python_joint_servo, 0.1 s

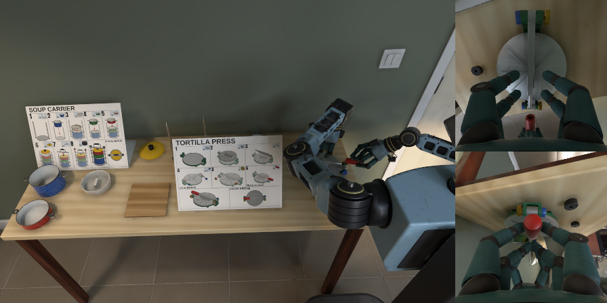R joints 49 35 -66 90 80 -49 -127, 525 -8 98, 20 67 -71, -97 24 -5, 19, tips 18 -15 130, 19 20 130, -19 5 130, -19 -4 130. L joints 66 18 -68 69 57 -99 -152, 563 127 121, 3 14 -99, 96 -28 -1, 34, tips 18 25 131, 19 -25 131, -19 -25 131, -19 25 131. Torso joints 738. Base. Camera -369 523 1080, 70 0 -71, -3 -100 -4
right.servo_j([0.862, 0.603, -1.151, 1.578, 1.390, -0.850, -2.209])
right.gripper.move(0.019)
right.move_thumb(0.018, -0.015, 0.130)
right.move_index(0.019, 0.020, 0.130)
right.move_middle(-0.019, 0.005, 0.130)
right.move_ring(-0.019, -0.004, 0.130)
left.servo_j([1.159, 0.310, -1.178, 1.198, 0.990, -1.727, -2.646])
left.gripper.move(0.034)
left.move_thumb(0.018, 0.025, 0.131)
left.move_index(0.019, -0.025, 0.131)
left.move_middle(-0.019, -0.025, 0.131)
left.move_ring(-0.019, 0.025, 0.131)
torso.move(0.738)
base.move(0.000, 0.000, 0.000)

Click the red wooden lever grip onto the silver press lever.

right.servo_j([0.859, 0.601, -1.150, 1.575, 1.395, -0.849, -2.211])
right.gripper.move(0.004)
right.move_thumb(0.018, 0.010, 0.118)
right.move_index(0.020, -0.021, 0.103)
right.move_middle(-0.019, -0.030, 0.101)
right.move_ring(-0.019, 0.032, 0.101)
left.servo_j([1.158, 0.310, -1.179, 1.197, 0.989, -1.725, -2.646])
